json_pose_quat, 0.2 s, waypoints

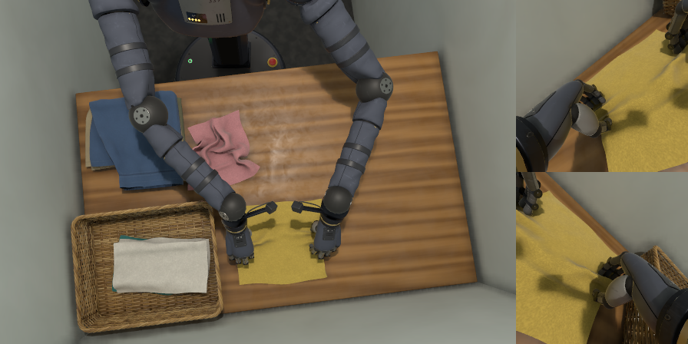R 709 101 16, 4 -1 -100, 98 20 3, 34, tips 16 27 123, 21 74 125, 4 79 125, -13 79 122, -27 80 109. L 689 306 17, 3 -11 -99, -100 -2 -3, 38, tips 16 -25 123, 21 -75 124, 4 -81 124, -13 -79 121, -27 -80 109. Base. Camera 604 134 1169, -10 0 -100, -2 100 0
{"right": {"position": [0.709, 0.101, 0.016], "rotation": [0.019, 0.634, 0.773, 0.006], "gripper": 0.034, "thumb": [0.016, 0.027, 0.123], "index": [0.021, 0.074, 0.125], "middle": [0.004, 0.079, 0.125], "ring": [-0.013, 0.079, 0.122], "little": [-0.027, 0.080, 0.109]}, "left": {"position": [0.689, 0.306, 0.017], "rotation": [0.028, 0.711, -0.701, 0.048], "gripper": 0.038, "thumb": [0.016, -0.025, 0.123], "index": [0.021, -0.075, 0.124], "middle": [0.004, -0.081, 0.124], "ring": [-0.013, -0.079, 0.121], "little": [-0.027, -0.080, 0.109]}, "base": [0.000, 0.000, 0.000]}

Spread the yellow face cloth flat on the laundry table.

{"right": {"position": [0.709, 0.101, 0.015], "thumb": [0.015, 0.023, 0.124], "index": [0.021, 0.073, 0.125], "middle": [0.004, 0.076, 0.125], "ring": [-0.013, 0.075, 0.122], "little": [-0.027, 0.077, 0.109]}, "left": {"position": [0.690, 0.306, 0.015], "rotation": [0.025, 0.711, -0.701, 0.051], "gripper": 0.037, "thumb": [0.015, -0.022, 0.124], "index": [0.021, -0.075, 0.125], "middle": [0.004, -0.078, 0.125], "ring": [-0.013, -0.076, 0.121], "little": [-0.027, -0.078, 0.109]}}
